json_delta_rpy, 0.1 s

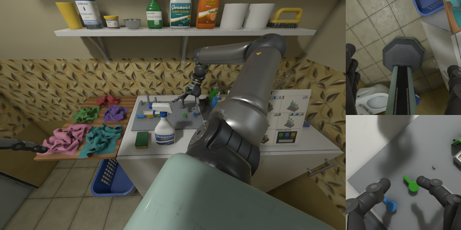R 290 -613 952, 7 44 -90, 99 -10 3, 37, tips 0 -28 145, 23 99 133, 0 27 147, -23 102 129. L 485 28 1131, 0 0 -100, 0 -100 0, 126, tips 0 76 145, 23 -74 147, 0 -74 147, -23 -74 147. Base. Head -61 42. Camera 95 -76 1408, 36 -64 -68, -87 -49 0

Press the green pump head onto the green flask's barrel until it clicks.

{"right": {"position": {"x": 2.3, "y": -3.4, "z": -1.2}, "rotation": {"roll": 1.9, "pitch": 0.0, "yaw": 1.1}, "grip": 0.29}}
